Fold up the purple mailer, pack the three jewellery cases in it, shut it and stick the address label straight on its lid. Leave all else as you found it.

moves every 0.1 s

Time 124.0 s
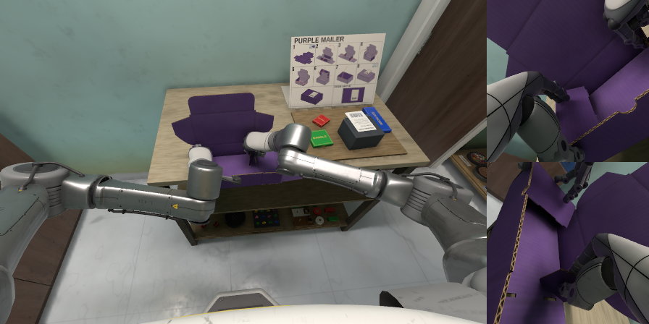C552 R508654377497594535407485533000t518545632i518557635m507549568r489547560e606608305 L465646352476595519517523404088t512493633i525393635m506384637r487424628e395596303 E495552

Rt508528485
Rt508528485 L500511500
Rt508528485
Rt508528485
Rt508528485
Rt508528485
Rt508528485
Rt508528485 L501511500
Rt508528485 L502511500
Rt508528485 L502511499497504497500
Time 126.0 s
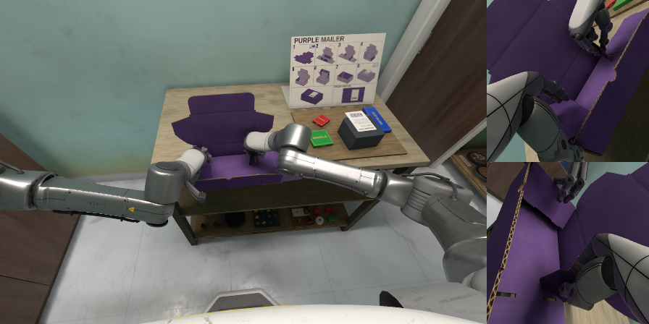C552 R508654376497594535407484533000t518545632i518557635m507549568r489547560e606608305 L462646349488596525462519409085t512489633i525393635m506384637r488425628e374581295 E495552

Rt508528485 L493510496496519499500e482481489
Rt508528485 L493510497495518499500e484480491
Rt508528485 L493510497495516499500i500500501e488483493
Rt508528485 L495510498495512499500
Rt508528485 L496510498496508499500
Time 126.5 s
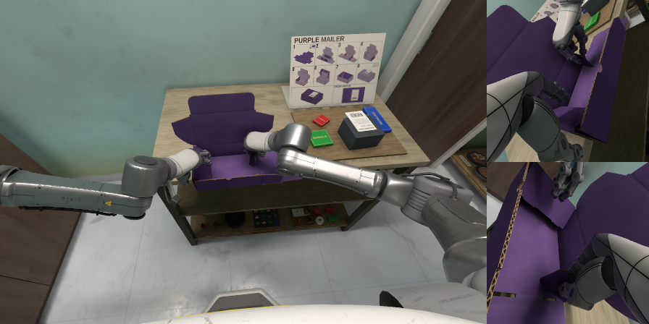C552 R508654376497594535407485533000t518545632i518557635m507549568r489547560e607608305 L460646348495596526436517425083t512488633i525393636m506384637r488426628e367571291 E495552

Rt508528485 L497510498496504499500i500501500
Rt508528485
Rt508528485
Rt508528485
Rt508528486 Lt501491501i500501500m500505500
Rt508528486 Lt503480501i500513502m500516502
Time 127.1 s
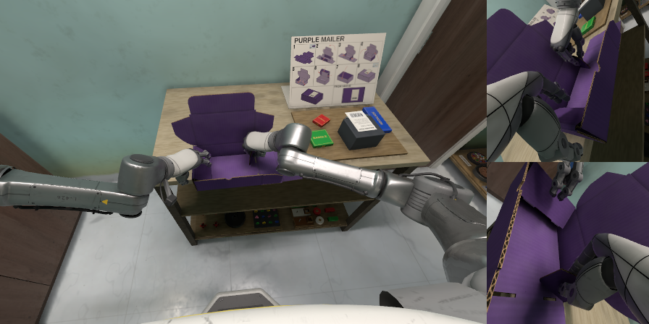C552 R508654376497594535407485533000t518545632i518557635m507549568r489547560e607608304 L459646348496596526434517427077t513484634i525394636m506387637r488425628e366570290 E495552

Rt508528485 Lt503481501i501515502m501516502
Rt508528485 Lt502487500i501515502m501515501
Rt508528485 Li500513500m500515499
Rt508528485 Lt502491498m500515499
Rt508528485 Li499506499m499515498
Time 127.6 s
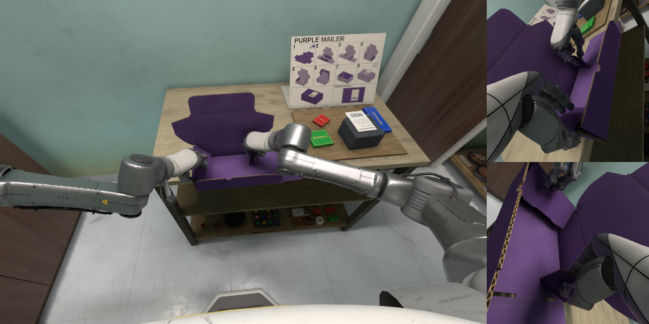C552 R508654376497594535407485533000t518545632i518557635m507549568r489547560e607608305 L459646347496596526434517427039t515470635i526416638m507413638r489425628e366570290 E495552

Rt508528485 Lt502490498i499505499m500512498
Rt508528486 Li499505499
Rt508528486 Lt502490497i500505498
Rt508528485 Li500504498m500501499
Rt508528485
Rt508528485
Rt508528485 L500510500496501500500
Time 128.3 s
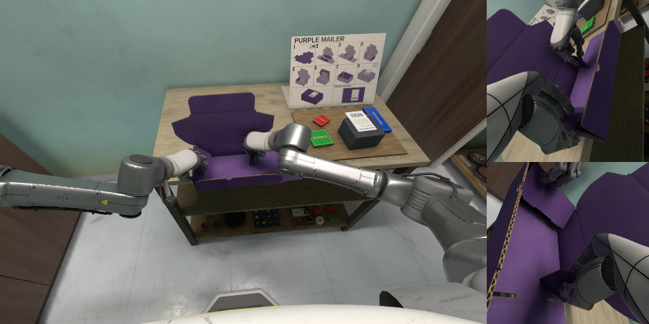C552 R508654377497594535407485533000t518545632i518557635m507549568r489547560e607608305 L459646347496596526434517427029t515469634i525424635m507422635r489424628e366570290 E495552

Rt508528485 L500510500495506501500
Rt508528486 L500509500495510502500
Rt508528486 L501510501495512502500
Rt508528486 L501511501495513502500
Rt508528485 L501512501494513502500
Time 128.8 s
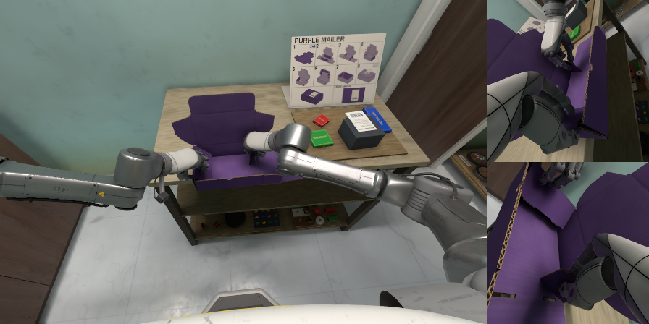C552 R508654377497594535407485533000t518545632i518557635m507549568r489547560e607608305 L459646348497597525421513440027t516467634i525424635m507422635r488429627e367564292 E495552

Rt508528485 L502514502494513502500
Rt508528485 L502511503496513501500t500501501
Rt508528486 L501508502497513501500t499503502
Rt508527486 L501509501497512502500t499504502
Rt508527486 L501509501498512502500t499502502
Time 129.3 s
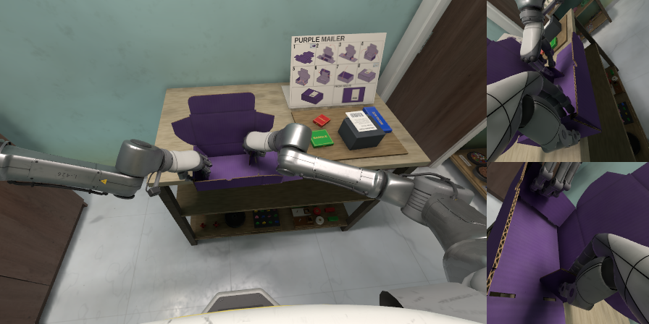C552 R508654376497594535407485533000t518545632i518557635m507549568r489547560e607608304 L460652348499598520409507460029t515469635i525424635m507422635r489423631e371558298 E495552

Rt508527486 L501509501498513502500t500499500
Rt508527486 L500509501498513503500
Rt508528486 L500509501498512503500m499500500
Rt508528486 L500508500498511502500t500499499i500500501
Rt508527486
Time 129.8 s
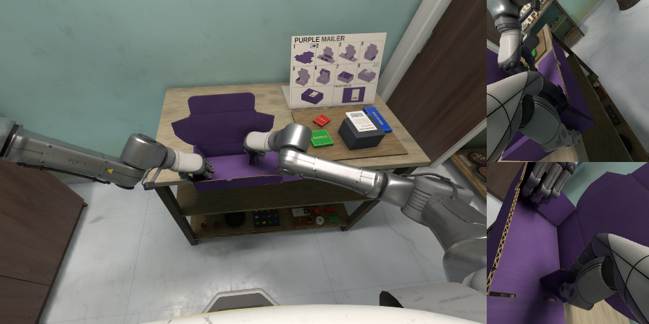C552 R508654376497594535407485533000t518545632i518557635m507549568r489547560e607608304 L460657349499599517402502483029t515468635i525423635m506422635r489423631e378551305 E495552

Rt508527486 L500501500t500499499i500501501
Rt508528486 L500500500500500500500i500503500m501500500
Rt508528486 Li499504500
Rt508528486 Li499504499
Rt508528486 Li499503498
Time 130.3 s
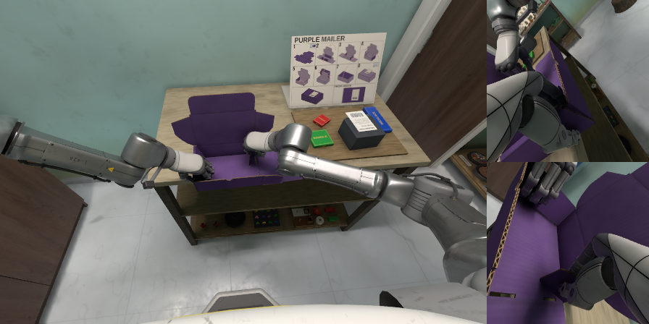C552 R508654376497594535407485533000t518545632i518557635m507549568r489547560e607608304 L460657349499599517401502484028t516467634i524425636m507422635r489423631e378551306 E495552

Rt508528486 Li500500499
Rt508528486 Lt500501500i501501500
Rt508528485 L500500499t500497500i501499500m500504500r499503500
Rt508528485 L499501499m500505500r499504500
Rt508528485 L499502499500500501500m500505500r500504500
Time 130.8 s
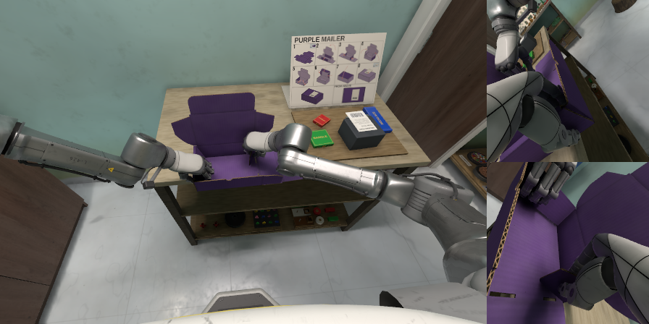C552 R508654376497594535407485533000t518545632i518557635m507549568r489547560e607608304 L460657349499599517401502484026t516466634i525424635m507425635r488426631e378551305 E495552

Rt508527486 L499502500i500502500m500501500r500504500
Rt508527486 L499502500500500501500t501486495i499509498m500503498
Rt508527486 L498502499t503474489i498516496m499506497r500503499
Rt508527486 Lt503469486i498517495m499509497r500505499
Rt508527486 Lt502474488m500506498
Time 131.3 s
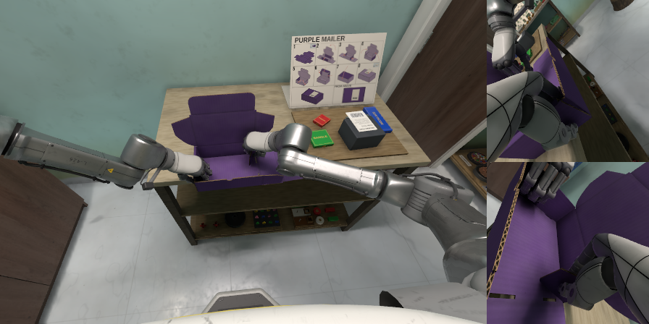C552 R508654376497594535407485533000t518545632i518557635m507549568r489547560e607608304 L458658349498599517401501484008t518456631i524433633m506431633r489431630e378551305 E495552

Rt508528486 Lt501477490i499513496m500505499
Rt508528486 Lt501478490i499513496m500505499r500503500
Rt508527486 Lt501477490
Rt508527486 Lt501476489i498513496m500506499r500503499
Rt508527486 Lt501475488i498513495m500506498r500504499
Rt508528486 Lt501475488i498514495
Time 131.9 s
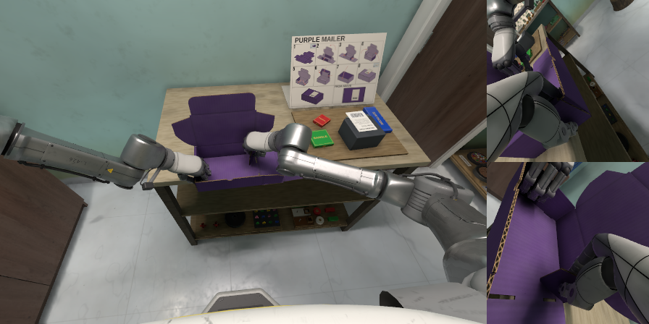C552 R508654376497594535407485533000t518545632i518557635m507549568r489547560e607608304 L459658349498599517401501484005t518455632i524435634m506434634r489433631e378551306 E495552

Rt508528486 Lt501475488m500506497
Rt508528486 Lt500475488
Rt507524488i506472485 Lt500475488
Rt503512496i502487495 Lt500475488r500504499
Rt500499500i500501500 L503500499t500475489
L503500499500499500500t500475489m499506498
L503501498t500475489r500504499
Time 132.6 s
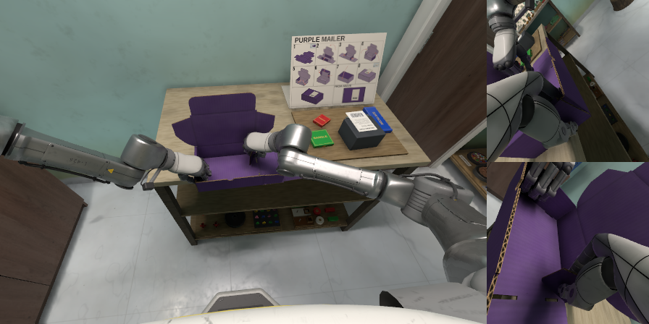C553 R508655376497594534407485533000t517543632i518559636m507549567r489547560e607608303 L459658348498599517401501483004t518455632i524436634m507434633r489434631e378551305 E495552

R502494497t500500499i500500499 L503501498500499500500t499475489
R503482495t500499500i500502500 Lt499475488
R503472495t500498500i500503500 Lt499476488m500507497r500505498
R502470493 Lt498476488
R498470489 Lt498477489
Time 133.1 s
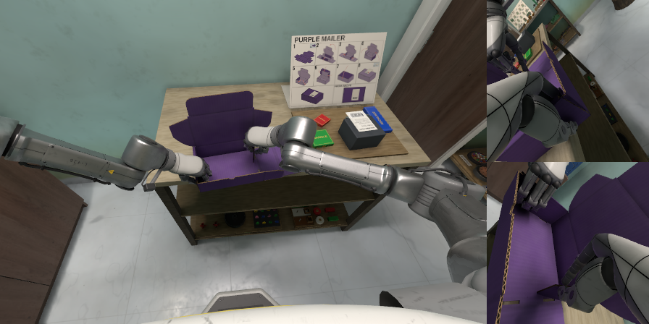C553 R509645373497594534407485533000t517541632i518562635m507549568r489547560e610604304 L459658348498599517402501483004t518454632i524434634m506434633r488435630e378552305 E495552

R493470485i499501500m500500502r500499502 Lt498477489
R483476487499498502500t499499501i499502500m500501504r500498505 L499501500t498477489
R474485491498495503500t499498501m500499507r500497507 Lt497477489
R466494496497493505500m500497506r500498507 L499501502500501500500t497477489
R461499501497492506500t500498501m500498506r500499506 L499501505t497478489
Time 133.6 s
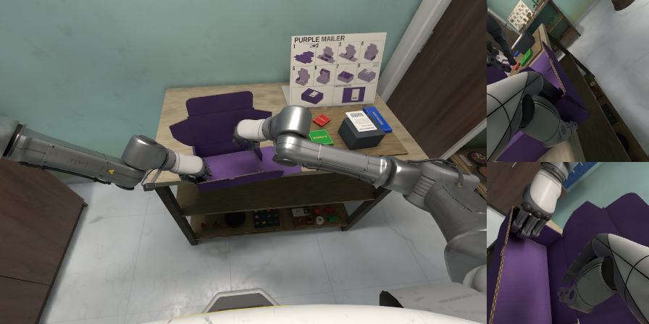C553 R498635368491594532406482528001t517539633i517564635m507547574r489544567e606602310 L459658348498599517401501483004t518454632i524434634m506435633r488435630e378552305 E495552

R459501502497492506500m500499504r500500504 L498501506500501500500t497478489
R460501502497492506500 L498501507500502500500t496478490
R461501502497492506500m500500502r500500501 L498501508500502501500t496478490m500507497
R462502502497492506500m500501502 L498501507500502501500t496478490
R466504502498494505500 L498501507t495478490
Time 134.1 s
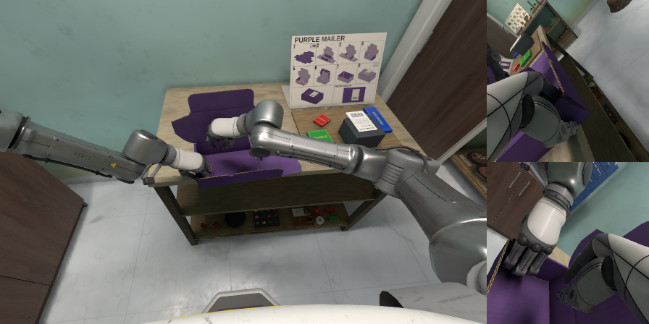C553 R475636369477595523405473514002t516537634i517564635m507547579r489543571e591601319 L459658352498599517401500487004t518454632i524434634m506435633r488435630e381550308 E495552

R470505501499497504500 L498501506500501500500t495478490
R474506500 L499501504500501500500t495478490
R476507500 L499501503t495478490
R484505500500500500500 Lt495478490i499515495m500508497
Lt494478490
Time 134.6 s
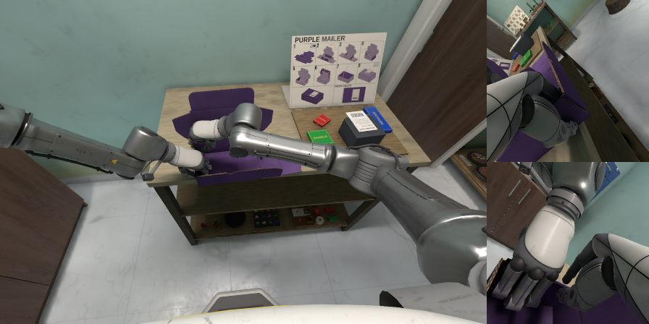C553 R462640369473594521405471512002t516537634i517564635m507547580r489543571e579603321 L458658354499599516401501489004t518454632i524434634m506435633r488435630e382549309 E495552

Lt494478490m500508496
R501499499 Lt494478490i498514495
Lt494478490
Lt494478490
R501500499 Lt493478490r501504498
R502500500 Lt493478490
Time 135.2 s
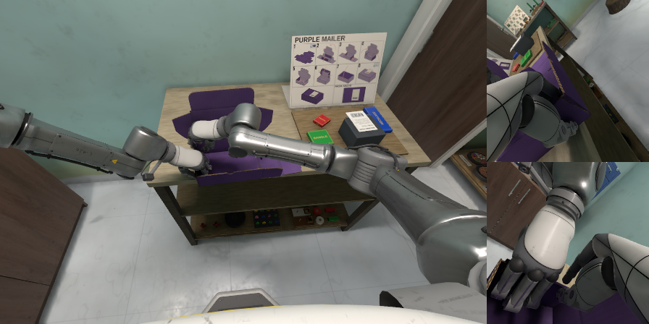C553 R461640369473594521405470512002t516537634i517564635m507547580r489543571e578604321 L458658354499599516401501488004t518455632i525435634m507435633r489435630e382549309 E495552

R502500500 Lt493478490
Lt493478490m499508496
Lt493478490
Lt493478490
R501501499500499500500 Lt493478490
R501504499500498500500 Lt493478490
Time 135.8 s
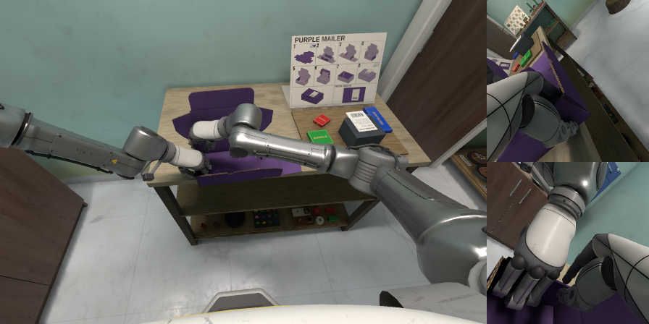C553 R462640369473594521405470512002t516537634i517564635m507547580r489543571e579603321 L458658354499599516401501489004t518455632i525435634m506435633r489435630e382549309 E495552

R501506499500497500500 Lt493478490
R501507499500497500500 Lt493478490
R501508498500497500500 Lt493478490m500509496
R501509498500497500500 Lt493478490
R501511498500497500500 Lt493478490
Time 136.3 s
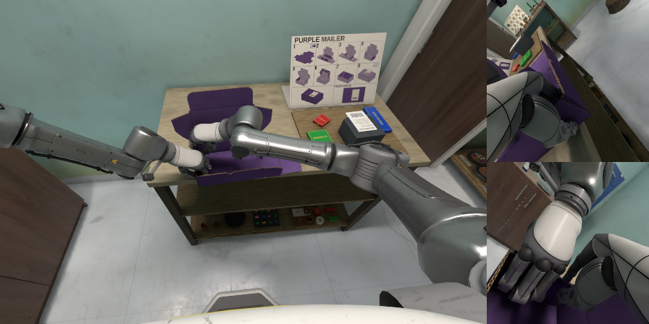C552 R462643370471594520405469505004t516537634i517566636m507547580r489543571e579602322 L458658354499599517401500488004t518455632i525435634m506435633r489436630e382549309 E495552

Lt494478490
R501510499i501496499 Lt494478490r500503499
Lt494477490
Ri501495499 Lt494477490
Ri501494499 Lt494477490
Lt494477489
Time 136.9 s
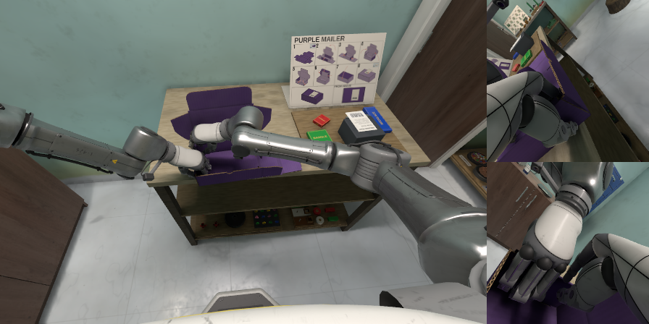C552 R462643370469593520405468504004t516537634i516567636m507547580r489543571e579602323 L458658355499599517401501488004t518455632i525435634m506435633r489436630e382549309 E495552

R501510499i501493499 Lt493482491i499510496m500507496
Ri501493499 L500502501t494486494i499507498m500506497r500502499
R501511499i501493499 L500503501t494489496i500505499m500505498r500501499
R502512499i501492498 Lt495491497i500504499m500503498r500501500
L499504500t495493498i500504499m500502499r499500500
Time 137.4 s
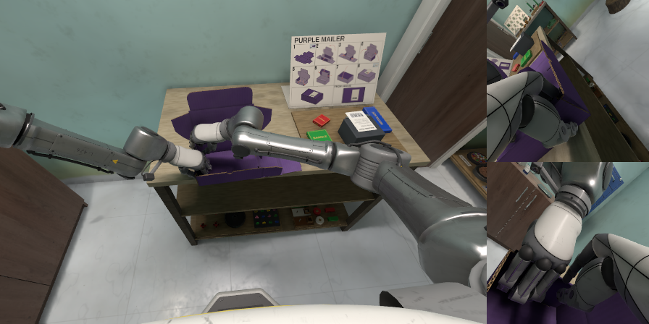C552 R462643370469593520405468504003t516537634i516566636m507547580r489543571e580602323 L458658355499599517401501488005t518456632i525435635m506435633r489435630e382549310 E495552

Lt496493498i500503499
Ri501492498 Lt496494498m500502500
Ri502491498 Lt496494498m500501500
Lt496494498i499502499r501499500
Lt496494498
Ri502491497 Lt496495498
Ri502490497 Lt496495498r500498501
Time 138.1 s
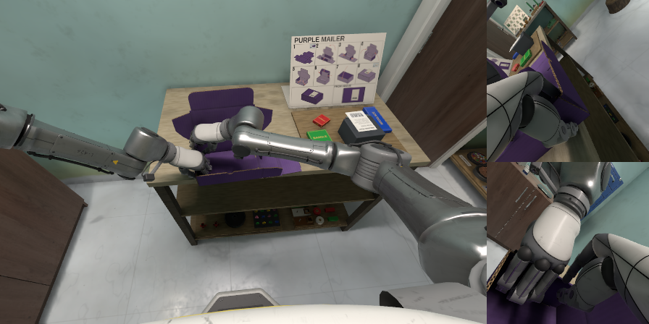C552 R462643370469593520406468504003t516537634i517565636m507547580r489543571e580602323 L458659355499599517401501488006t518456633i525434634m507434633r489434630e382550309 E495552

Lt496495499
Lt496495499
Lt496495499
Ri502490497 Lt497497499i500502500m500501500
Ri502489497 L499501501t499499499i500501500m500501500
L498501500t500501500i500499500m500499500
L498500500r500499500
Ri502489497 Lt500501500i500499500m500499500r500498500
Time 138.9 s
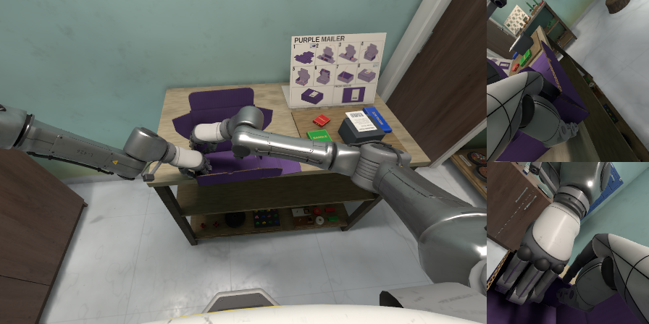C552 R462643370469593520406467504003t516537634i517565636m507547580r489543571e580602322 L458659354499599517401501488009t517457633i525432635m507433633r489432631e382550309 E495552

Lt500502500i500499500m500499500r500498500
R501513498 Lt499504500i500497500m500496500r500496500
Ri502488497 L499500500i500496500r500497500
Lm500497500r500499500
Li500499500m500500499
Lt499506500m500500501
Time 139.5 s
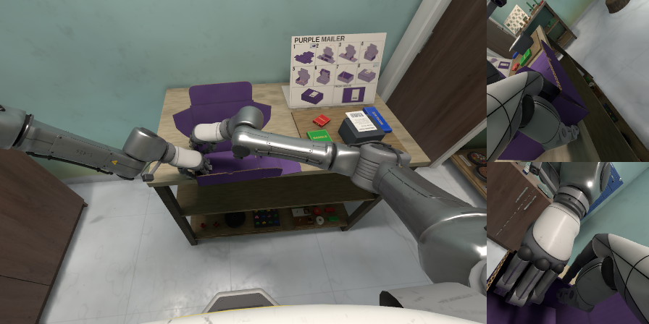C552 R461643370469593520406467504002t516537634i517564636m507547580r489543571e580602322 L457659355498599517401500488017t517461633i525427635m507428633r489429631e382550309 E495552

Lt499508501r500499500
Lt499508501m500500502
Li500501501
Ri502489496
L500500501t500501500
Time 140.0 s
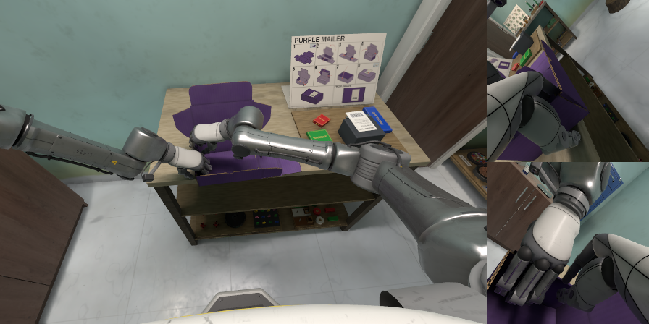C552 R461643370469593520406467504002t516537634i517564636m507547580r489543571e580602322 L457659355498599517401500488025t515469634i525428636m507429635r489428631e382550309 E495552

hold
hold
R504503499t500499500i502491497
R506493500t499495500i501495497
R513485499t499492500i501501498
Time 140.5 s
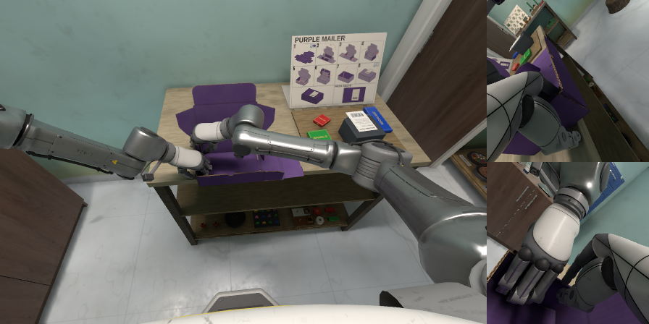C553 R463642370471594519405469505001t516536634i518559633m507547580r489543571e581600322 L458659354499599517401501488025t515470634i525428636m507428635r489428631e382549308 E495552

R521480497t498489500i499512501
R532484496500499498500i498516503
R540490497501498497500i498513502 L501500499
R543495501503495495500i499507501 L501499505499500500500
R544500505504493492500 L500499512497499500500
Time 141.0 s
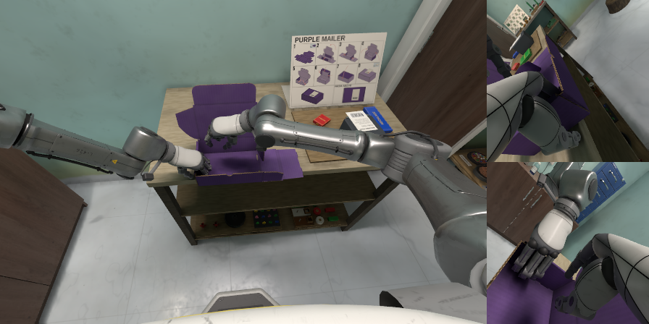C553 R480635369475594521403474501020t514525634i516575635m507547580r489543571e596592322 L457659355499599516401500488025t515470634i525429636m507428635r489428631e383549309 E495552

R543504509505491490500 L500499515496499500500
R543506510506490489500 L500499514497499500500
R543506510506489489500 L500498514497498500500
R543505509506489489500 L499498513497498500500
R542505509506490489500 L499497514497498500500
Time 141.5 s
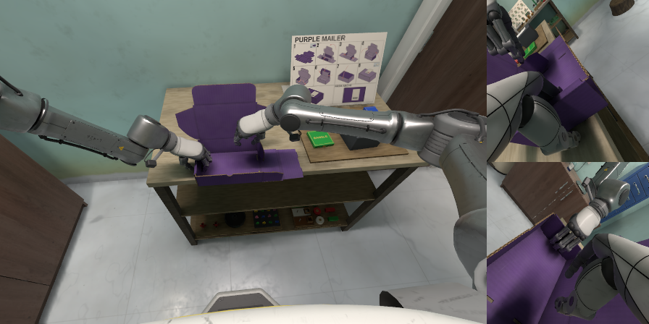C553 R504638375488595529402494480021t514525634i516576635m507547580r489543571e608577321 L457658363499600509401500485025t515470634i525429636m507429635r489428631e390546314 E495552

R540506509506491489500 L500498513497499500500
R524503506504494493500 L500498508
R507500501
L499500499
R499499498
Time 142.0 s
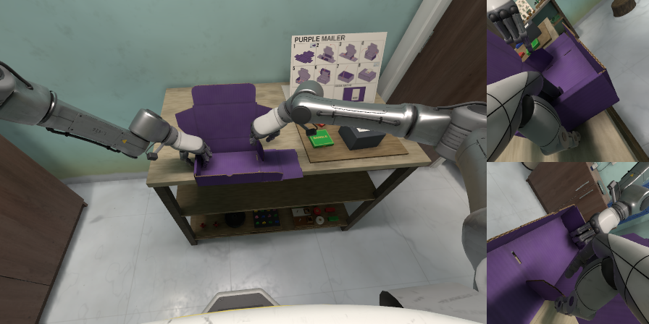C553 R516640378494594534404505472021t514525634i516576635m507547580r489543571e611573321 L457658367499600506401500485025t515470634i525429636m507429635r489428631e394545316 E495552

hold
hold
hold
hold
L500499498
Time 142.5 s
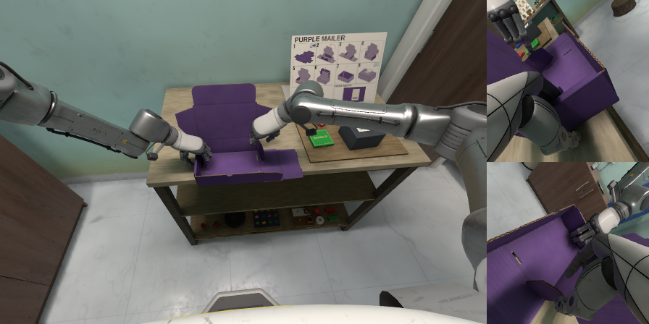C553 R516640378495594534404505472021t514525634i516576635m507547580r489543571e611573321 L457658367499600507401500485025t515470634i525429636m507429635r489428631e394545316 E495552

R499499498
L499499498
hold
hold
hold
R501506499t501504500i500497500 L501500499500501500500
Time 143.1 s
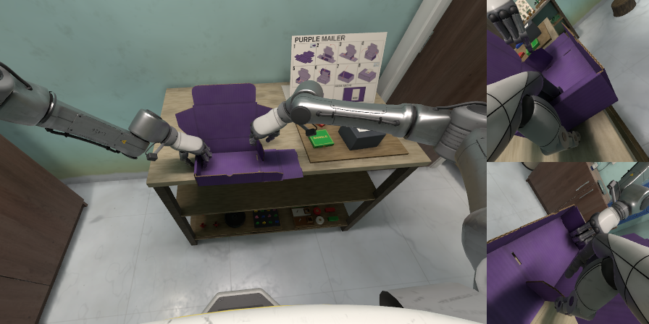C553 R515640378495594534404505472021t514525634i516576635m507547580r489543571e611573321 L456658367499600507401500485025t515470634i525429636m507429635r489428631e394545316 E495552

R501513499500500499500t501505500i500496500 L503501499500503500500
R501515500t501505500i500496500 L503501499500504500500
R501515500501500499500t501504500i500496500 L503500499500504500500
R501514499501500499500t501504500i500496500e494505502
R500513499500500499500i500496500 L500500499500501500500
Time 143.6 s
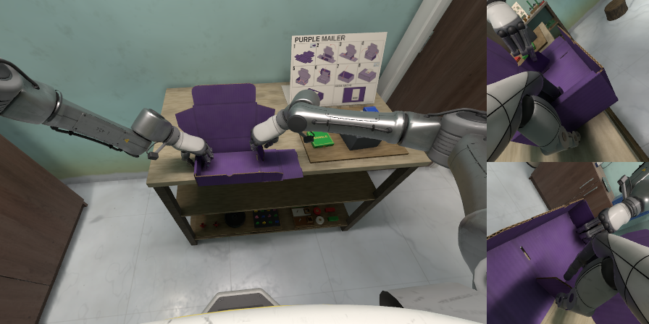C553 R516648378496594534404506472012t515531634i517571635m507547580r489543571e610577320 L458659367499600507400500490025t515470634i525429636m507429635r489428631e396545317 E495552

R500508499t501504500i500496500
Rt500504500i500496500
Ri500495500
Rt500504500i500495500
Rt501504500i501495500
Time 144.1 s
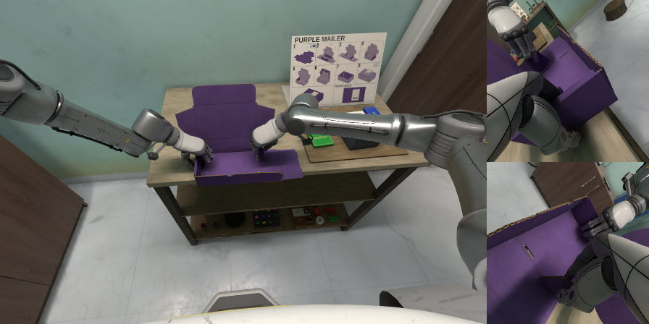C553 R516651378497594534404507472003t516537634i517564636m507547580r489543571e609578320 L458659367499600506400500491025t515470634i525429636m507429635r489428631e396545317 E495552

Rt501504500i501495500
R500500497501500500500t501504500i501495500
R500502496502501500500t500504500i500495500
R500503495502502501500t500504500i500495500
R499503496t500505498i501494498
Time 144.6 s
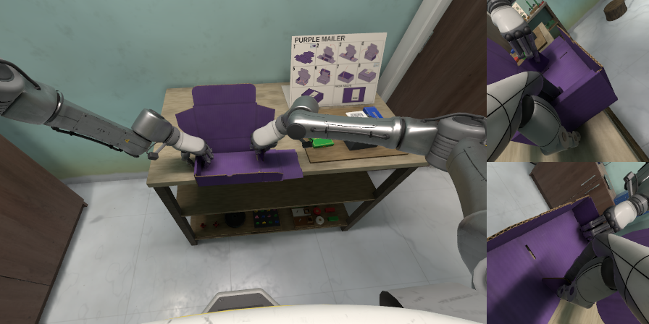C553 R516652377497593536404507473000t517541635i517558636m507547580r489543571e610579319 L458659367499600506400500491025t515470634i525429636m507429635r489428631e396545317 E495552

R499503496501501500500t502518493i504481492m500500497r500500498
R500504496501501500500t503530485i506471484r500500497
R500503496501501501500t505536482i504471482m500500496r500500497 L500499499
Rt506540481i500472483m500500497r500500497
Rt506539482i505468482m500500497r500500497
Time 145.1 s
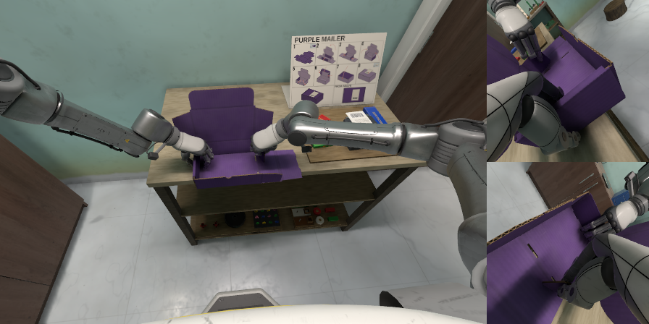C553 R516653376496593537403506475000t517542634i519554635m507547576r489543568e611581318 L458659367499600506400500491025t515470634i525429636m507429635r489428631e396545318 E495552

Rt506538482m500500497r500500497
Rt505536482i506466481m500500497r500501497
R501501501t506537482m500500497r500501497
R501503500502500500500t506537481m500500497r500501497
R501504499504500500500t506537481m500500497r500501497
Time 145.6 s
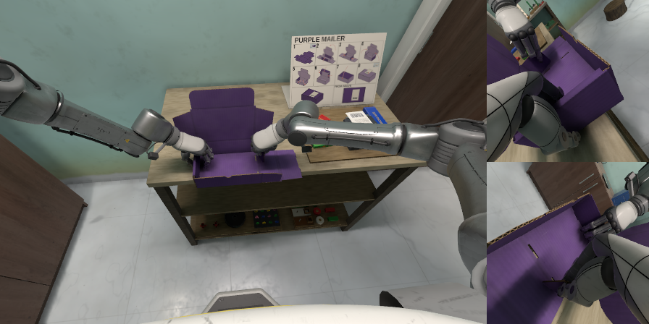C553 R516653376496592538404506474000t517542635i519555635m507548571r489545563e611581318 L458659367499600506400500491025t515470634i525429636m507429635r489428631e396545318 E495552

R502505499504500500500t506537481m500500497
R502506499504500500500t506537481m500501498r500501499
R501506499504500500500t506537481m500501498r500502499
R502507499504501500500t506537481
Rt506537481
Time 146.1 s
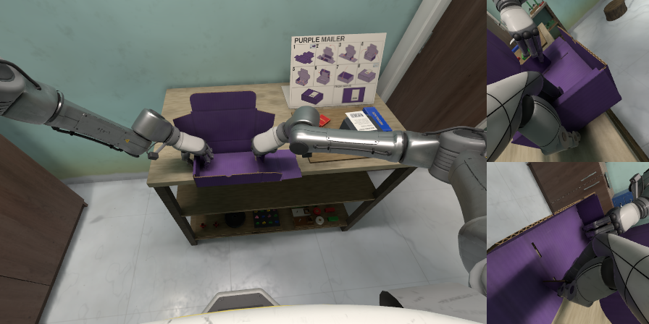C553 R516654376495589545403507475000t517542635i519555635m507549568r489547560e613584316 L458659367499600507400500491025t515470634i525429636m507429635r489428631e396546318 E495552

R502507500t506537481
Rt506537481
Rt506537481
Rt506537481 Lt500499500i500503500m500501500
Rt506537481 L499500498t501495500i500506500m500505500r500504500
Rt506537481 L498500497500499500500
Rt506537481 L497499496i500506499m500505500
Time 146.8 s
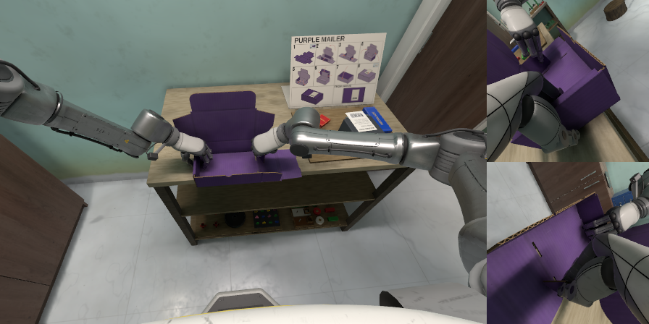C553 R516654376495589545403507475000t517542635i519555635m507549567r489547560e613585316 L457659367499600506400500490017t516466634i525433636m507432635r489430631e396546318 E495552

Rt506537481 L497499496500499500500t501496500i500506499m500505500r500504500
Rt506537481i506467482 Li500506500m500505500r500504500
Rt506537481 Lt501496500i500499500m500505500
Rt506538481 Lt501496500m500505500r500504500
Rt506538481 Lm500501500r500504500
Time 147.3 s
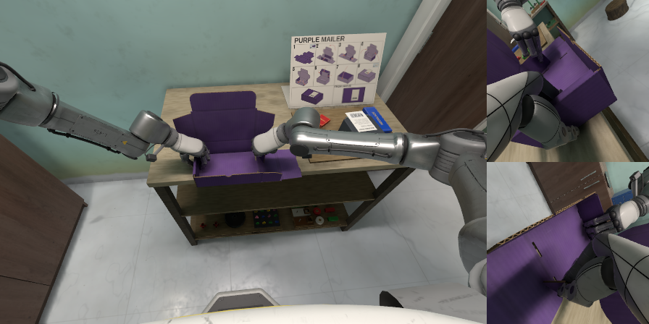C552 R516654376495589545403507475000t517542635i519554635m507549567r489547560e613585316 L457659366499600506401500489008t517462634i525437635m507438636r489436631e394545317 E495552

Rt506538481 Lt500500499i500501500m500501499r500505500
Rt506538481 Lt500493498i499506499m500503498r500506500
Lt501486495i498510497m499506497r500502499
Lt502481493i498511496m499507497r500503499
Rt505529487i504475488 Lt502482493i499509496r500504499
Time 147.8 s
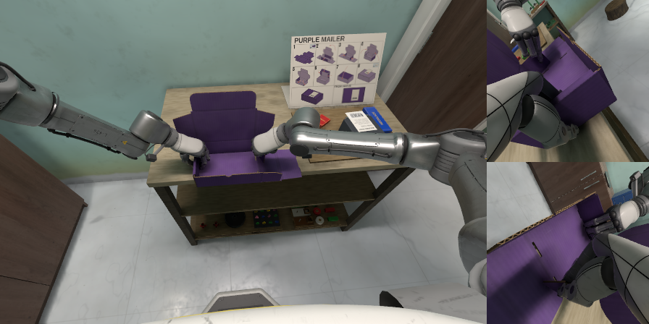C552 R516654376495589545403507475000t517542635i519554635m507549567r489547560e613585316 L457659366499600507401500490004t517460634i524439635m506439635r489439631e394545317 E495552

Rt501510497i501491497 Lt501482493i499509497m500507497r500503499
Rt500499500i500501500 Lt501483494
Lt501483494r500504498
R501504500500500500500t500501499 Lt501483494r500503499
R500501499t500501499i499503500 Lt501482494
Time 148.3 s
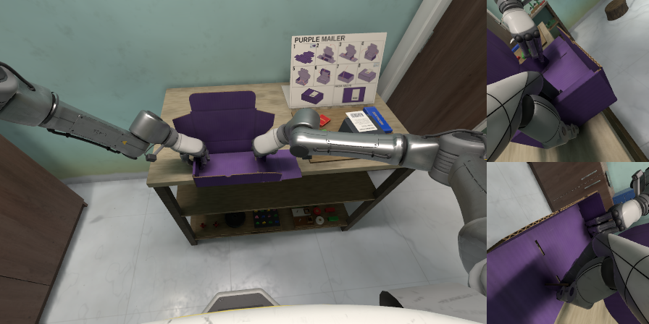C553 R517656376495589545403508475000t516537635i519553635m507549567r489547560e613585315 L457659365499600506401500490004t517460634i525439635m507439635r489439631e394545316 E495552

Rt500500499i499507501 Lt501482494
Rt500497499i498515501m500499504r500498503 Lt501482494
Rt499494499i498518499m500499506r500497507 Lt501482493
Rt499491499i498518498m500499506r500497507 Lt501482493
Rt499491500i499511499r500498507 Lt501483493
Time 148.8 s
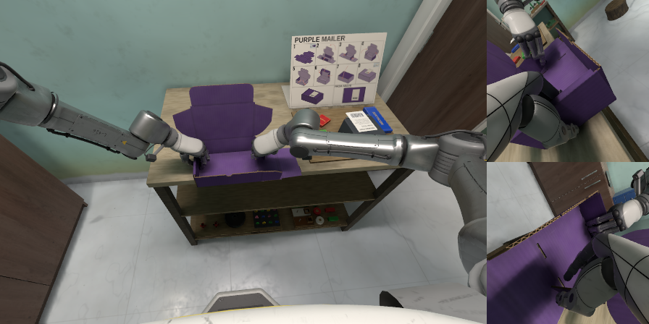C553 R517656376495589545403508475013t515530634i517572634m507547573r489544567e613585315 L457659365499600506401500489004t517460634i525439635m507439635r489439631e394545316 E495552

Rt499492500i500507501m500500502r500499505 Lt501483493r500503499
Rt499496500m500500502 Lt501483493
Ri500501500m500500502 Lt501483494m500506498
Rm499500505 Lt500483494
Lt500483494
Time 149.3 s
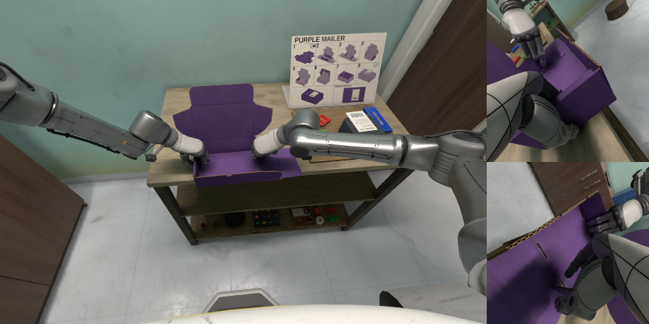C553 R517656376495589545403508475021t514525634i517576635m507547578r489543571e613585315 L457659365499600506401500489004t517460634i525439635m507439636r489439631e394545316 E495552

R500497498m500500502 Lt500482493
R501487495m500500502 Lt500482493
R501476491m500500501 Lt500482493
R500472488 Lt500482493
R499472487500502501500 Lt500482493
